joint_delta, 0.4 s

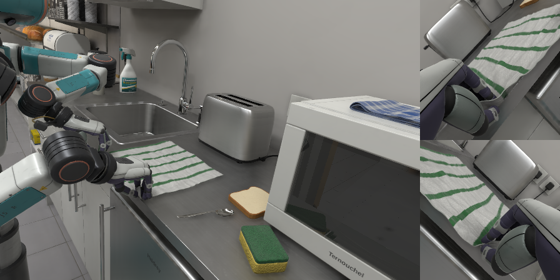R joints -30 29 58 137 80 -72 -23, 312 -399 921, 32 9 -94, 90 27 33, 0, tips 15 44 119, 20 57 122, 4 54 121, -12 52 120, -28 54 107. L joints 94 -9 -104 133 35 -111 121, 293 -160 921, 27 -8 -96, -92 28 -28, 0, tips 15 -42 120, 21 -55 121, 5 -55 120, -13 -53 119, -28 -55 107. Torso joints 354. Camera 83 -933 1289, 59 73 -35, 80 -59 13

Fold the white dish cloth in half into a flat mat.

R510530498503493488536500t503519490i499485495m501494498r500498500l501498500 L484518532498499495459500t504480489i499513495m500502499r500500500l500500500
